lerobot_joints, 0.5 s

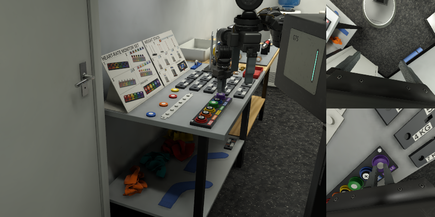R joints 82 109 -104 111 -69 -6 -29, 194 -639 63, 0 0 -100, -86 -50 0, 17. L joints 155 13 -124 125 -40 43 -158, 371 110 386, 0 0 -100, 0 100 0, 110. Torso joints 744. Base. Camera 696 990 656, -11 -92 -39, -99 11 2
{"right_j1.pos": 82.1, "right_j2.pos": 108.6, "right_j3.pos": -104.1, "right_j4.pos": 111.4, "right_j5.pos": -68.8, "right_j6.pos": -5.5, "right_j7.pos": -28.7, "right_grip.pos": 15, "left_j1.pos": 154.9, "left_j2.pos": 13.1, "left_j3.pos": -124.4, "left_j4.pos": 125.2, "left_j5.pos": -39.5, "left_j6.pos": 42.8, "left_j7.pos": -157.7, "left_grip.pos": 100, "t1.pos": 744.2, "forward.pos": 0.0, "left.pos": 0.0, "turn_left.pos": 0.0}

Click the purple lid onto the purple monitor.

{"right_j1.pos": 82.0, "right_j2.pos": 108.4, "right_j3.pos": -105.0, "right_j4.pos": 111.3, "right_j5.pos": -67.9, "right_j6.pos": -5.8, "right_j7.pos": -28.8, "right_grip.pos": 0, "left_j1.pos": 154.8, "left_j2.pos": 13.1, "left_j3.pos": -124.4, "left_j4.pos": 125.3, "left_j5.pos": -39.5, "left_j6.pos": 42.7, "left_j7.pos": -157.7, "left_grip.pos": 100, "t1.pos": 744.3, "forward.pos": -0.1, "left.pos": 0.0, "turn_left.pos": 0.0}
